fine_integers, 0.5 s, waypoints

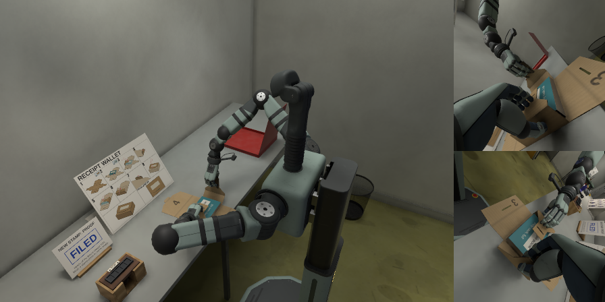R 452 -101 91, 3 -26 -96, -3 96 -26, 0, tips 13 30 104, 18 41 104, 4 42 104, -10 41 102. L 428 77 45, 15 -44 -89, -28 84 -46, 43, tips 13 -11 104, 18 -67 105, 3 -67 105, -10 -68 102. Base. Camera -199 867 1061, 43 -71 -56, -87 -50 -3
45163,-10077,9108,-529,30844,-4106,0,1287,3041,10368,1752,4096,10381,403,4186,10431,-1030,4149,10199,42833,7731,4495,-4834,29397,-7242,4348,1259,-1128,10447,1785,-6749,10503,288,-6722,10514,-1014,-6785,10222,0,0,0

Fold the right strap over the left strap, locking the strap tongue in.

45087,-8759,6543,-422,29737,-8938,0,1390,4267,9951,1663,3679,10194,410,3919,10315,-988,3933,10104,42849,7766,4455,-4836,29406,-7236,4344,1293,-1075,10448,1790,-6766,10505,392,-6737,10516,-1018,-6801,10225,0,12,1
